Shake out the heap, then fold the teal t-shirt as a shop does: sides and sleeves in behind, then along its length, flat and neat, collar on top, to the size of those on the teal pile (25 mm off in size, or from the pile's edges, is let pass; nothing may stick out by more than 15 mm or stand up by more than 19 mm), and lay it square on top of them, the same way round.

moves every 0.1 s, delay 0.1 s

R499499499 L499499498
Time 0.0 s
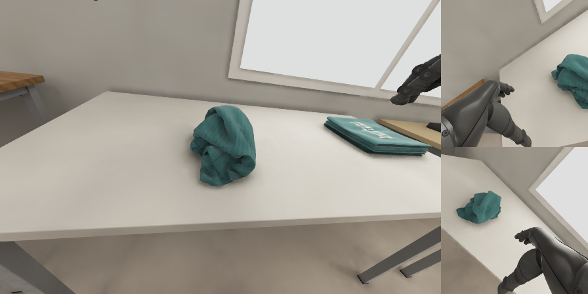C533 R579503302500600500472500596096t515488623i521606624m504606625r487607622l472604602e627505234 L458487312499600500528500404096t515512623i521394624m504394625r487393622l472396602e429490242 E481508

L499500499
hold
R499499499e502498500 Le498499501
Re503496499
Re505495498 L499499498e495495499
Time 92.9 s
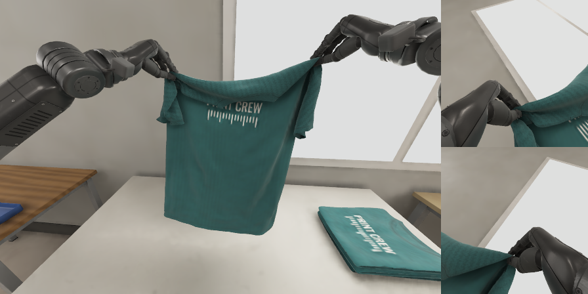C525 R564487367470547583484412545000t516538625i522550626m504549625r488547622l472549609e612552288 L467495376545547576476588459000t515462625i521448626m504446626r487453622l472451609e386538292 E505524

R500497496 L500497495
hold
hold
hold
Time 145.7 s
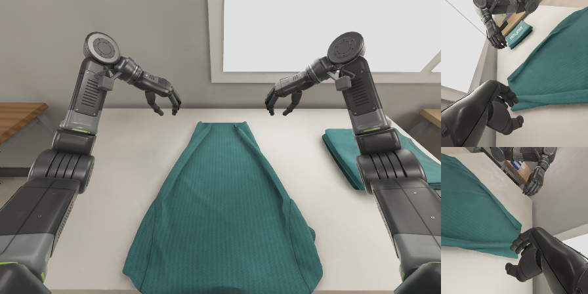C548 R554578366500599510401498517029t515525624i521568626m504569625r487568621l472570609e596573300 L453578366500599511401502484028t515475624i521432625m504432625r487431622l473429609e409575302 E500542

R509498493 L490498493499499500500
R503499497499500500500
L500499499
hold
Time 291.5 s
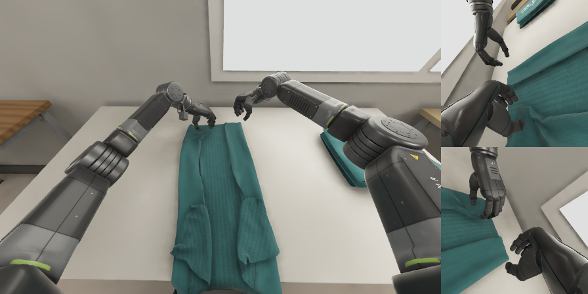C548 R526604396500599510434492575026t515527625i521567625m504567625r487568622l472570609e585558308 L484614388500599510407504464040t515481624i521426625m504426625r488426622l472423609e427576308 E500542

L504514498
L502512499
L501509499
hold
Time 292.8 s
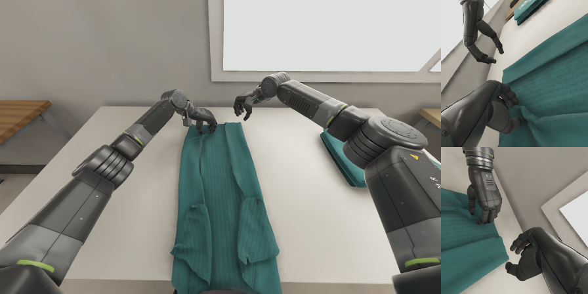C548 R526604396500599510434492575026t515527625i521567625m504567625r487568622l472570609e585558308 L485621388500599510407504464027t515474625i521432625m504434625r488435622l472431609e429579307 E500542

Lt500495500i500504500m500505500r500506500l500505500
Lt500495500m500505500r500506500l500505500
Lt500494500i500504500m500505500r500506499l500505500
Lt500494499i500504500m500505500r500506499l500505500
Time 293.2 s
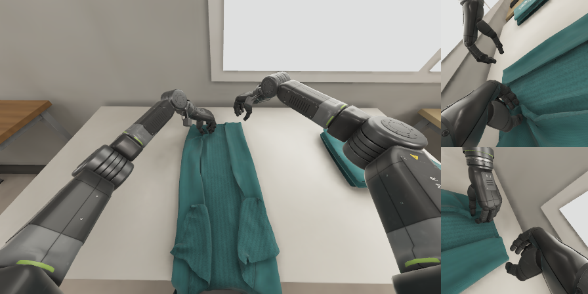C548 R526604396500599510434492575026t515527625i521567625m504567625r487568622l472570609e585558308 L485621388500599510407504464017t515470625i521436625m504440625r488443622l472437609e429579307 E500542

Lt500493499i500504500m500505500r500506500l500505500
Lt500494500i500504501m500505500l501505500
Li500504500m500505500r500505500l501505500
Lt501495500i500505500m500506500r500505500l500505500
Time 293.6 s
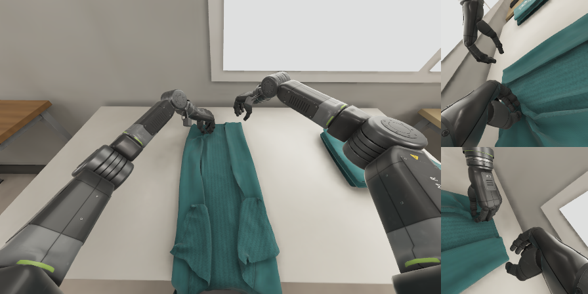C548 R526604396500599510434492575026t515527625i521567625m504567625r487568622l472570609e585558308 L485621388500599510407504464006t514464625i521440626m504445626r488449622l472444609e429579307 E500542

Lt501493500i500507500m500506500l500505500
Lt500492500m500506500l500505500
Lt500492499i500507499
Lt500495498i500507498m501503498
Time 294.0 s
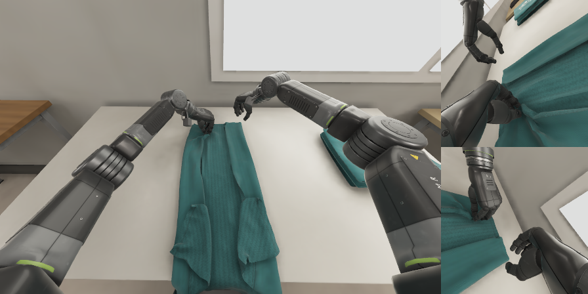C548 R526604396500599510434492575026t515527625i521567625m504567625r487568622l472570609e585558308 L485620388500599510407504464000t515461626i521445627m503450627r488453622l472450609e429579307 E500542

Lt502480494i499512496m501507496
Lt503467487i498518493m502511494
Lt505458480i497522490m502513493
hold
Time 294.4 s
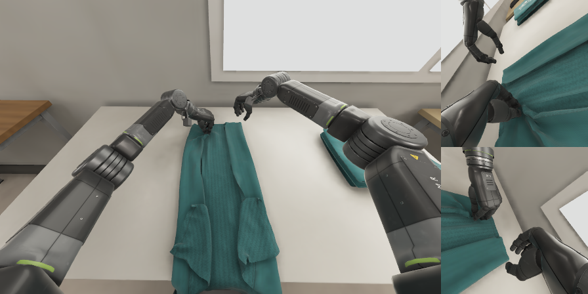C548 R526604396500599510434492575026t515527625i521567625m504567625r487568622l472570609e585558308 L485620388500599510407504464000t515460626i521447627m504450627r488453622l472451609e429579307 E500542

hold
Li498524489
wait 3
L501500498
hold
hold
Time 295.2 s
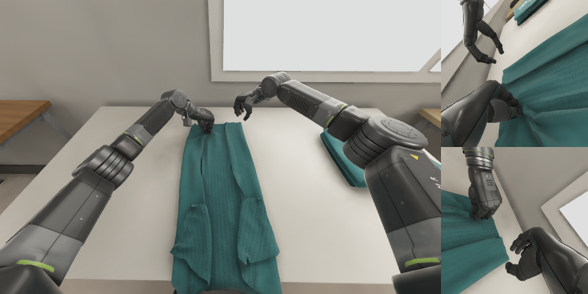C548 R526604396500599510434492575026t515527625i521567625m504567625r487568622l472570609e585558308 L485621388500599510407504464000t515459626i522447627m502453626r488454622l472451609e429579307 E500542

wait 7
L501500499
hold
hold
hold
L500499499
L500498500500498500500
L500496500501497500500
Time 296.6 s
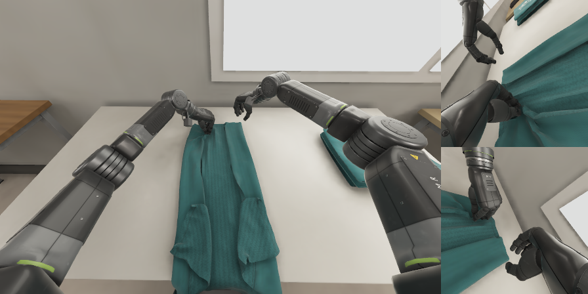C548 R526604396500599510434492575026t515527625i521567625m504567625r487568622l472570609e585558308 L486621388500599510407504464000t515459626i522447627m502453626r488454622l472451609e429579307 E500542

L500494502502495499500
L500492503502493499500
L499493504501491499500
L498495506502491499500
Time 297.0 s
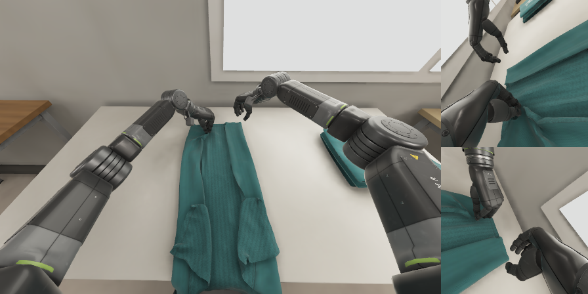C548 R525604396500599510434492575026t515527625i521567625m504567625r487568622l472570609e585558308 L486619389500599512410505458000t515458626i522447627m502453625r488454622l472451609e428579307 E500542

L497497507502491499500
L498498507502491499500
L498498507501491499500
L497499508501491498500
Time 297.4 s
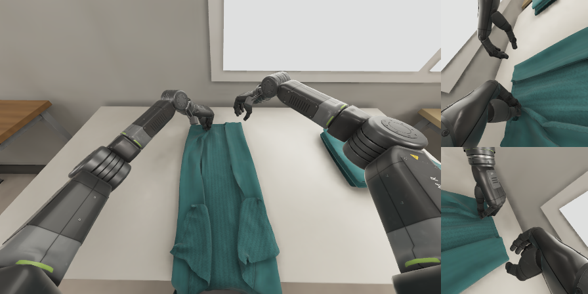C548 R526604396500599510434492575026t515527625i521567625m504567625r487568622l472570609e585558308 L485618392500599514416508446000t515458626i522447627m502453625r488454622l472451609e427580307 E500542

L498499508502492498500
L499499507502492499500e502497501
L500500507502492499500e503497502
L499501507502493499500
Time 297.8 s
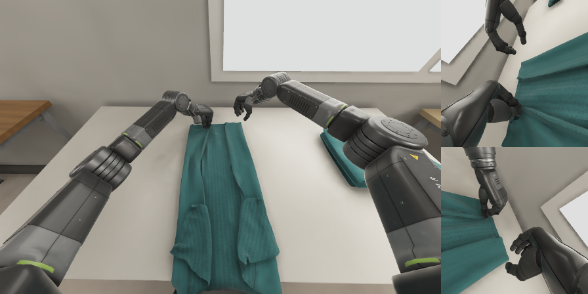C548 R526604396500599510434492575026t515527625i521567625m504567625r487568622l472570609e585558308 L484618396500599516423510436000t515458626i522447627m502453625r488454622l472451609e427580307 E500542

L500503505501494499500
L500501504501496499500
hold
L500499500500499500500
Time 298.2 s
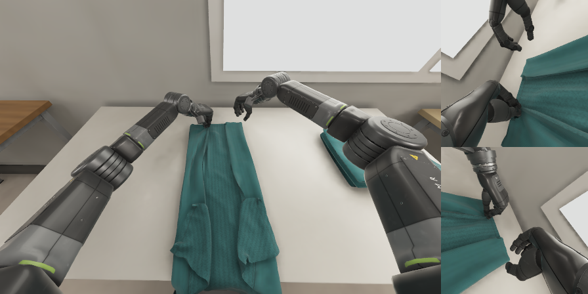C548 R526604396500599510434492575026t515527625i521567625m504567625r487568622l472570609e585558308 L484619399500599517428512431000t515458626i522447627m502453625r488454622l472451609e428580307 E500542

hold
hold
hold
L497500500
L495502501
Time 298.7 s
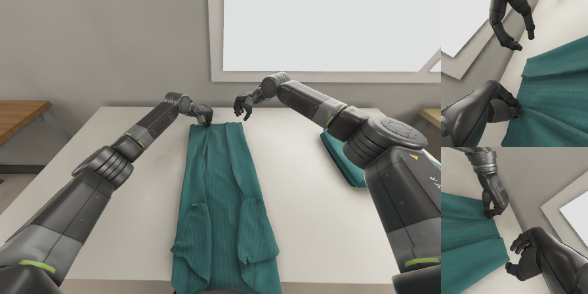C548 R526604396500599510434492575026t515527625i521567625m504567625r487568622l472570609e585558308 L484619399500599517429512431000t515458626i522447627m502453625r488454622l472451609e429579307 E500542

L493503501
L494503501
L495502500
hold
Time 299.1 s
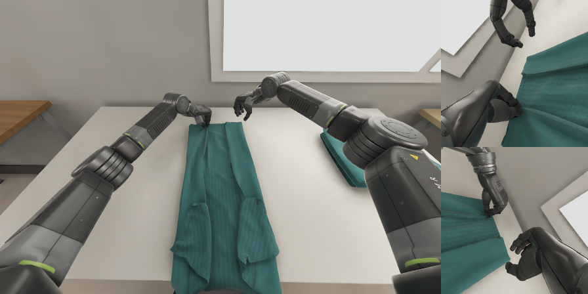C548 R526604396500599510434492575026t515527625i521567625m504567625r487568622l472570609e585558308 L482620400500599517429512431000t515458626i522447627m502453625r488454622l472451609e428580307 E500542

hold
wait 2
Lt503467485i498519492m502507496r500497500l499498500
Lt501488494i499505497m502494499r498489501l499493501
Lt500512499i500489500m501484500r499479501l499482501
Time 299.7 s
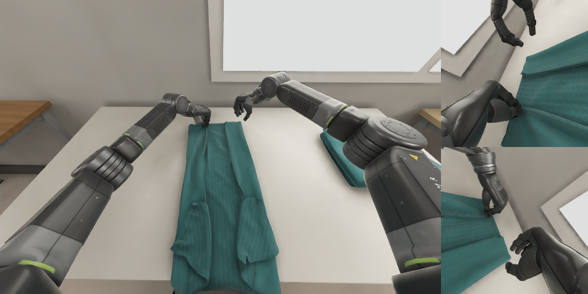C548 R526604396500599510434492575026t515527625i521567625m504567625r487568622l472570609e585558308 L482620400500599517429512431000t515458626i521446627m502453625r488453622l472451609e428580307 E500542

Lt501514499i502486500m501483501r499482500l500480500
Lt500522499i501483499m502486499r501491499
Lt500520499i501492499m501490500r501494499l501493499
Lt500517499i500498499
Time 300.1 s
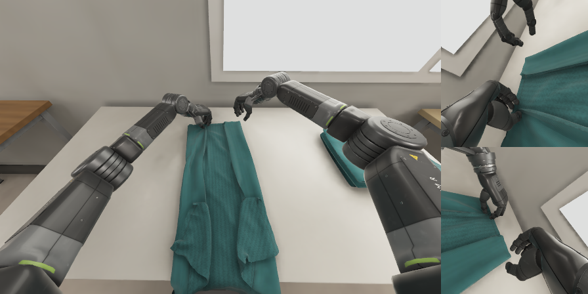C548 R525604396500599510434492575026t515527625i521567625m504567625r487568622l472570609e585558308 L482621400500599517429512431018t515467624i521432626m504436626r487434622l472431610e428580307 E500542

Lt500512500m500497501
Li500501500
Lt500505501
Lt500502502
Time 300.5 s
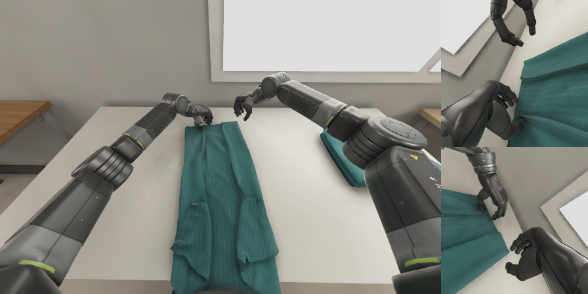C548 R526604396500599510434492575026t515527625i521567625m504567625r487568622l472570609e585558308 L482620400500599517429512431036t515481623i521430625m504430626r487430622l472429609e428580307 E500542

Lt500501502
Lt500500502
Lt500499501
Lt500498501
Lt500497501
hold
Lt501497500
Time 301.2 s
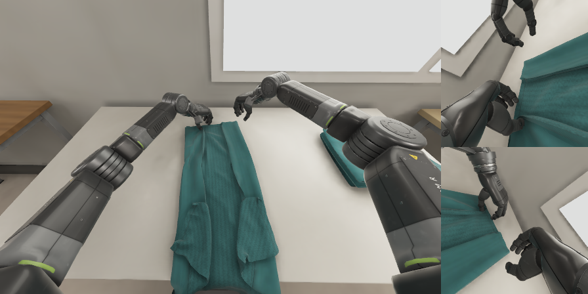C548 R526604396500599510434492575026t515527625i521567625m504567625r487568622l472570609e585558309 L482620400500599517429512431033t515479625i521430625m504430626r487430622l472429609e428579307 E500542

Lt501497500
Rt500497500i500503500m500503500r500503500l500503500 L500501499t501499499i500498500m500498500r500498500l500497500
R498500500500501500500t500492500i500508500m500508500r500508500l500508500 L500497499t501504499i500494500m500495500r500494500l500494500
R497501501499503501500i500508500 L500492499t501505499
R495502502499505501500 L498484499501499500500t501506500
R494503502499506501500 L496479499500497499500t500503500
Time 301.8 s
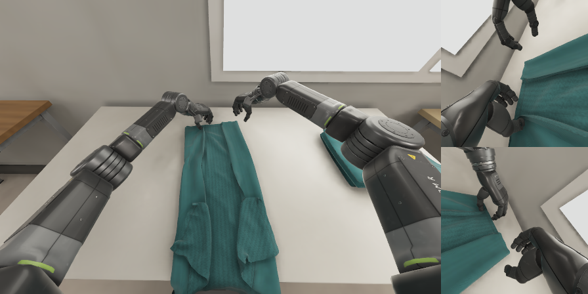C548 R525605396500600510435492576038t515521625i521573626m504574625r487574622l472576609e584558308 L482619400500599517429512431039t515480624i521426626m504426626r487425622l472424609e428579307 E500542

R493504502499507501500 L495481498498492498500t500501500
R493505502498507501500 L493487498496487498500t499499500
R493505503498507501500 L492490498495485498500
R493504503499507501500 L490491498495485498500
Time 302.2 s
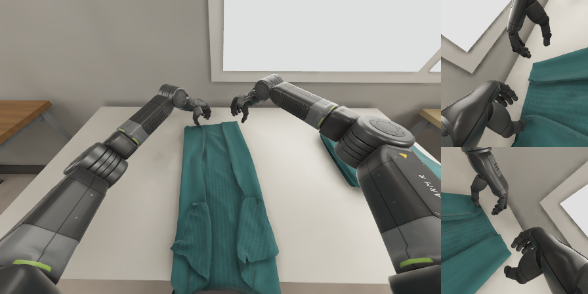C548 R522607397499600507443494582042t515519625i521575626m504575625r487576622l472578609e581559309 L479612399500599513438511422042t515482624i521424626m504425626r487424622l472423609e426577307 E500542

R493504503499507501500 L489492497495485498500
R493504502499507501500 L488494496495485498500
R495504502499506501500 L489496496496487498500
R496502501499504501500 L491498497497491498500
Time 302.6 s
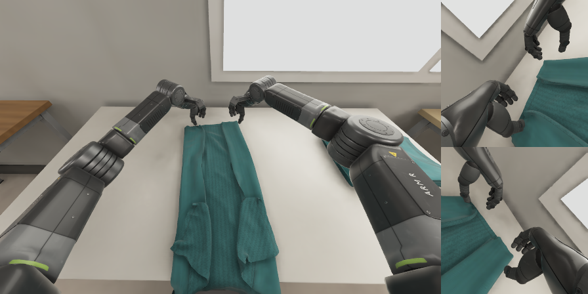C548 R520609399498600505452494587042t515519625i521575626m504575625r487576622l472578609e577559311 L475610398501600507456507410042t515482624i521424626m504425626r487424622l472423609e424576307 E500542

hold
L499499498499498500500
hold
R500499499
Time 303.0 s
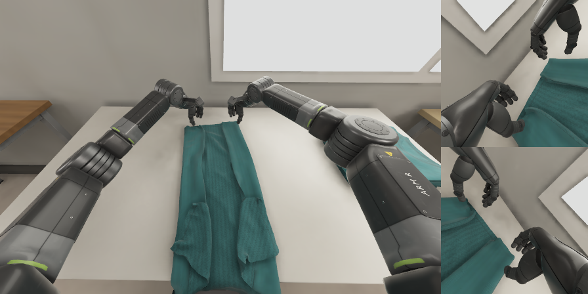C548 R519610399497600504454495589042t515519625i521575626m504575625r487576622l472578609e576559311 L473610398502600504462505408042t515482624i521424626m504425626r487424622l472423609e423576307 E500542

R500499499i500499500m500499500r500499500l500499500 Li500501500r500501500
R498500500 L499500500t500499500
R495501502 L497503501499498500500
R490503505499500499500 L494507501498495501500
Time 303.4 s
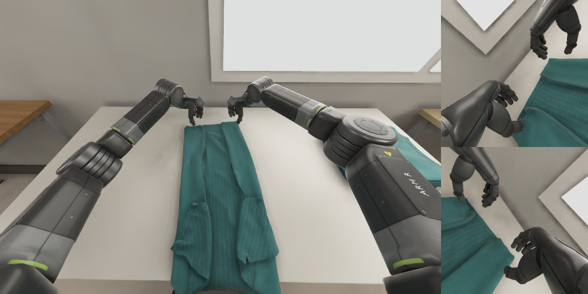C548 R519610400497600505454495589041t515519625i521575626m504575625r487575622l472577609e575559311 L473610398502600504462505408042t515482624i521425626m504425626r487425622l472423609e423576307 E500542

R486506508498500499500t500501500 L493510502497492501500
R485509510498500499500 L493513502497490501500
R486513509498500499500 L495514502496489501500
R490516505498500499500 L496515501497492502500
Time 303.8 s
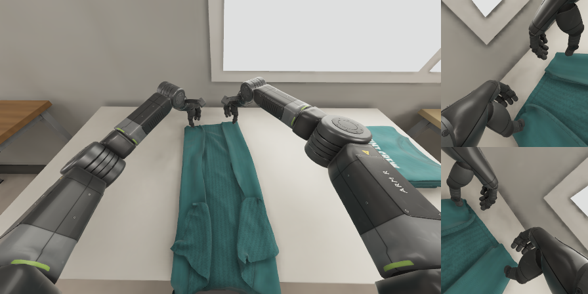C548 R513613404499600502454498589041t515519625i521574626m504574625r487575622l472577609e565560313 L470615399501600500473500404041t515481624i521425626m504425626r487425622l472423609e425576307 E500542

R495519501 L499514500
R499517499 L500513498500499500500
R501513499 L500510498
R501508498 L500506499
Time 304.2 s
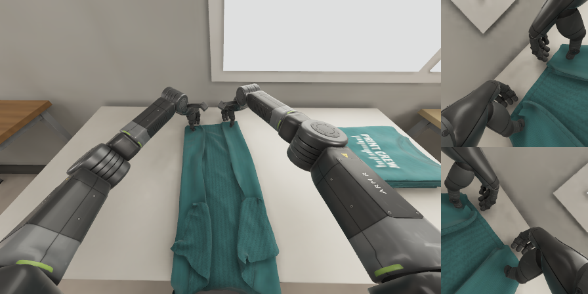C548 R511620405499600500454500589040t515519625i521574626m504574625r487575622l472577609e555563313 L470620399500600498478498402041t515481624i521425626m504425626r487425622l472423609e427578307 E500542

R500503498500500499500
Rt499500500
hold
Rt500499500
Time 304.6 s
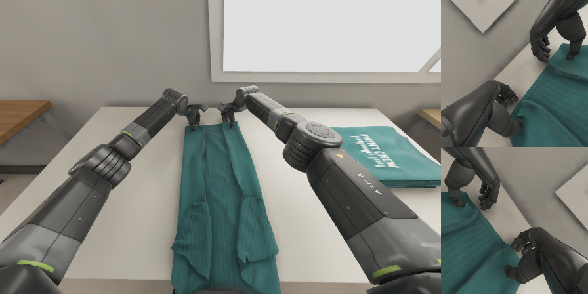C548 R511621405500600500454500589040t515520624i521574626m504574625r487575622l472577609e553564313 L470621400500600498478498402041t514481624i521425626m504425626r487425622l472423609e428578308 E500542

Rt500503500i500496500m500497500r500496500l500497500 Lt501497501i500504500m500504500r500503500l500503500
Rt500505500i500494500m500495500r500494500l500495500 Lt501496500i500505500m500506500r500505500l500505500
L500503498t501495500i500505500r500505500
Ri500494500m500495500r500494500l500495500 Lt501494500i500506500m500506500r500505500l500505500
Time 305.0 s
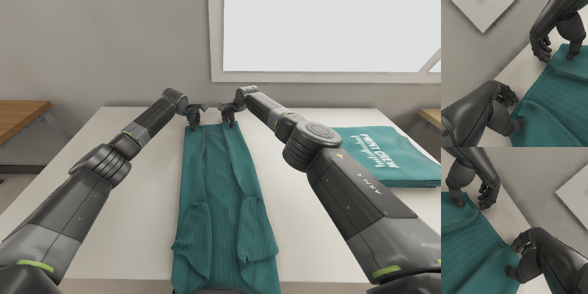C548 R511621405500600500454500589035t515521624i521570626m504571625r487570622l472573609e552564313 L470621400500600498478498402036t514480625i521429626m504430626r487428622l472426609e428578308 E500542

Rt500505500i500494500m500495500r500494500l500495500 Li500506500m500506500r500505500l500505500
Ri500494500r500494500l500495500 Lt501494500i500506500m500506500r500505500l500505500
Rt500505500i500494500m500495500r500494500l501495500 Lt501494500i500506500m500506500r500505500l501505500
Rt500506500i500494500m500495500r500494500l501494500 Lt501493500i500506500m500506500r500505500l501506500
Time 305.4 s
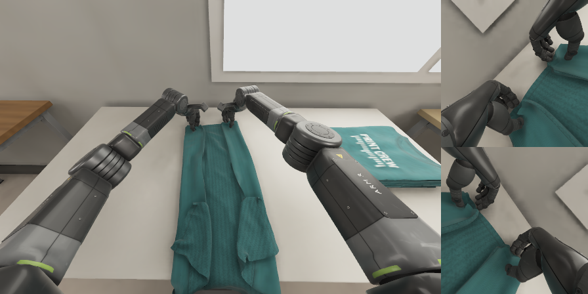C548 R511621405500600500454500589026t515523625i521563626m504566625r487563622l472567609e552564313 L470621400500600498478498402026t514477625i521436626m504436626r487435622l472432609e428578308 E500542

R501503499t500506500i500494500r500494500l500494500 Lt501493500i500506500m500506500r500505500l500506500
Rt501507499i500493499m500495500r500494500l500495500 Lt501492499i500506499m500506499r500505500l500505500
Rt501508499i500493499m500495500r500494500l500495500 Lt501492499i500506499m500506499r500505500l500505500
Rt501503499i500494499m500495500r500494500l500494500 Lt500492500i500506500m500506500r500505500l500506500
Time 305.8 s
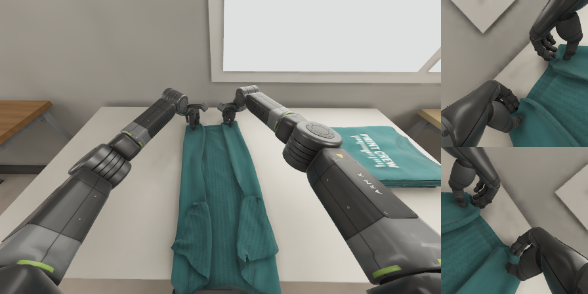C548 R511621405500600500454500589017t515527625i521556625m504560625r487556622l472560609e553564313 L470621400500600498478498402014t515472625i521443625m504444626r487441622l472439609e428578308 E500542

Ri500495500m500495500r500494499l500494500 Lt500498500m500505500r500505500l500505500
Ri500496500m500495500r500494499l500494500 Li500505500m500505500r500505500l500506500
Rt500501500i500495499m500495500l500494500 Li500506499m500506499r500506500l500506500
R501502499i500495499m500495500l500495500 L499504499t501489497i499504498m500502498r500507500l500506500
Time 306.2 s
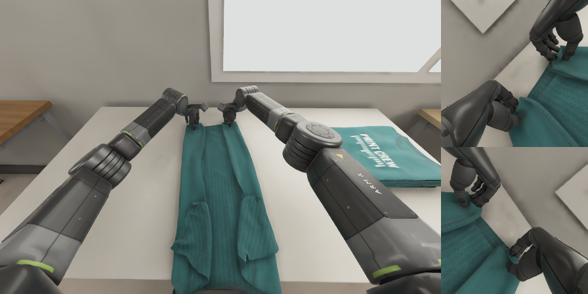C548 R511621405500600500454500589010t515528624i521551626m504554625r487549621l472553610e553564313 L470621400500600498478498402007t514471625i521448626m504449626r487447622l472446610e428578308 E500542

Rm500495500 Lt503475493i498510496m500504497
Rm500495500 Lt504464486i498515493m500507496
Rt502516496i499493497m500497498 Lt505464484i499516492m501508496
Rt503529491i498487494m501494496 Lt505464484m501509496
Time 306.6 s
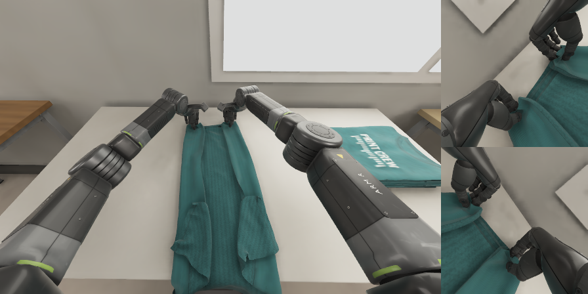C548 R511621405500600500454500589006t515528624i521548625m504549626r487547621l472549610e553564313 L470621400500600498478498402000t514466625i520452625m504451625r487453622l472451609e428578308 E500542

Rt504537485i498483492m501492495 Lt505464483i499518491
hold
Ri497482491m500491495 Lm500510495
R502502498t505533485i498481490m500490495 L499503498
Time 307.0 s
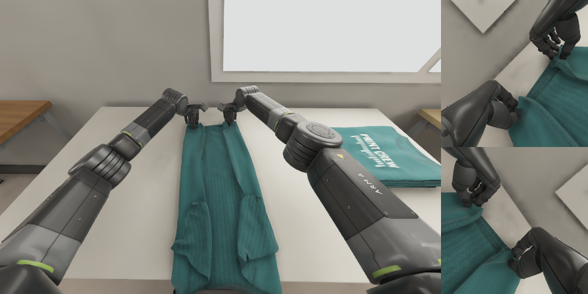C548 R511621405500600500454500589000t514534624i520548625m505549625r487547621l472549610e553564313 L470621400500600499478499402000t514464624i520449626m504451625r487453622l472451609e428578308 E500542

Lt505465483
Rt505533485m502490495 Li499521490
Ri497481490m502492496 L499503498
R501502498
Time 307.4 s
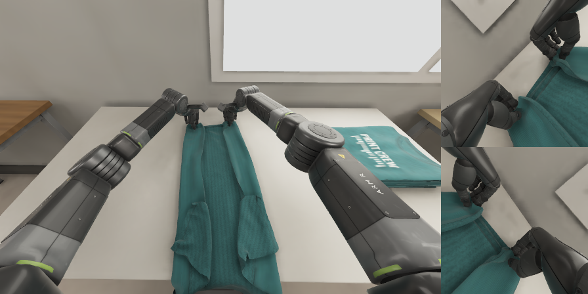C548 R511622405500600500454500589000t514537623i522549625m505546624r487547621l472549610e554564313 L470621400500600499478499402000t514464624i520449626m502452625r487453622l472451609e427578308 E500542

L499503497m503510495
R501502498
R501502497
hold
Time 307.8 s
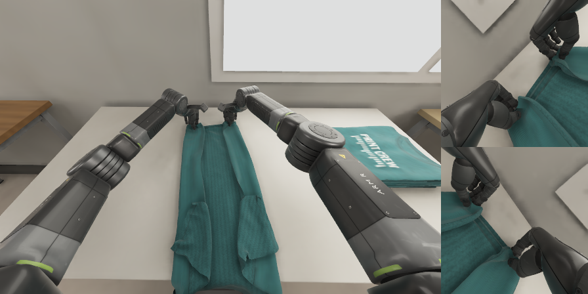C548 R511622405500600500454500589000t515537623i521549625m507546625r487547621l472549610e554564313 L470621399500600499478499402000t514463624i520449626m502452625r487453622l472451609e427579307 E500542

L499503497
Le498498500
R502502497
hold
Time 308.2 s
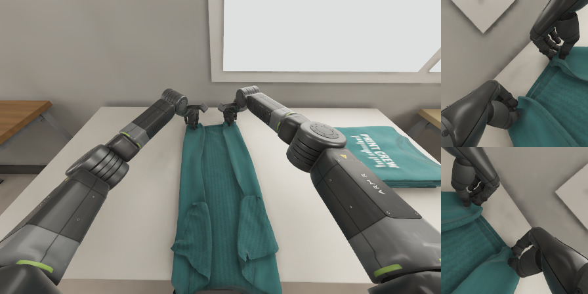C548 R511622405500600500454500589000t515537623i521549625m507546625r487547621l472549610e555565313 L470621399500600499478499402000t514463624i520449626m502452625r487453622l472451609e426578307 E500542

hold
L499503497
hold
hold
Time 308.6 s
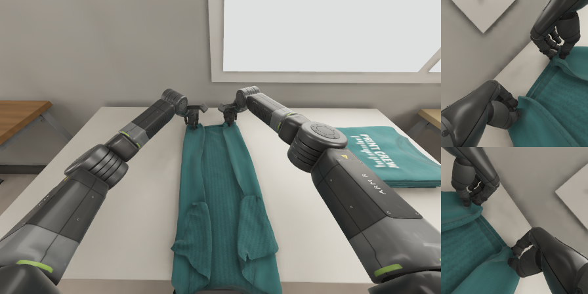C548 R511622405500600500454500589000t515537623i521549625m507546625r487547621l472549610e556565313 L470621399500600499478499402000t514463624i520449626m502452625r487453622l472451609e426578307 E500542

hold
R502500497 L500502498
R503498497 L501500499
R504495497 L503497499
R505492498 L504493500
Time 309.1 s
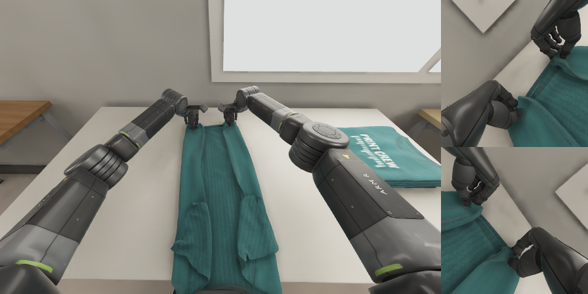C548 R512622404500600500454500589000t515537623i521549625m507546625r487547621l472549610e557565313 L470621399500600499478499402000t514463624i520449626m502452625r487453622l472451609e426578307 E500542

R505490498 L505491500
R505490497 L504489500
R504490497 L504489500
R504490497 L504489501
